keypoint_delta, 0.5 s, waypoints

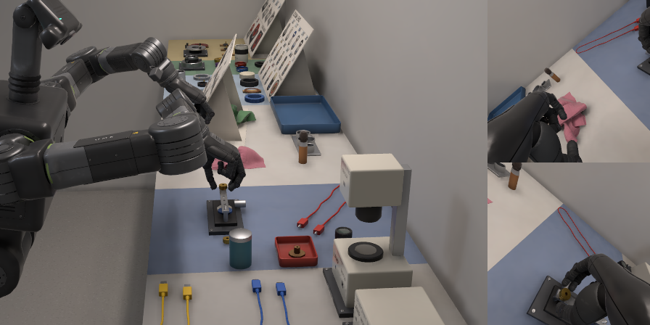R -49 667 1549, 0 100 0, 100 0 7, 26, tips 16 25 125, 23 66 126, 6 66 126, -10 42 57, -22 41 52. L -139 606 1790, 0 100 0, -100 0 -8, 22, tips 16 -21 107, 16 -73 108, 6 -43 74, -10 -40 66, -21 -39 59. Base. Camera 733, 0 37 93, 100 0 0

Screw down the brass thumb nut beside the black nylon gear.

R485498517481500499517500502t499493500i501511500m501511500r500499506l500499505 L500500500496500499505500500t500500500i500500500m501500500r500500500l500500499 B500500500
